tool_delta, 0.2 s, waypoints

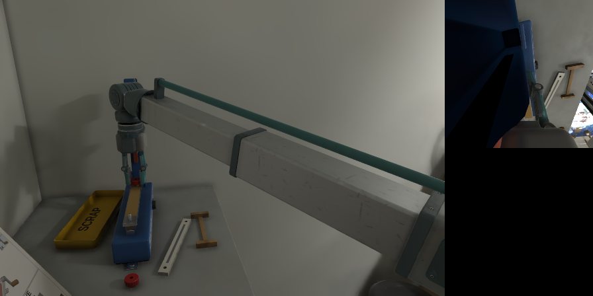R -244 347 821, 0 100 0, 100 0 4, 27. Base. Camera 458, 0 30 95, 100 1 0

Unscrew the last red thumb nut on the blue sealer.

R499500500500500430489 B500500500
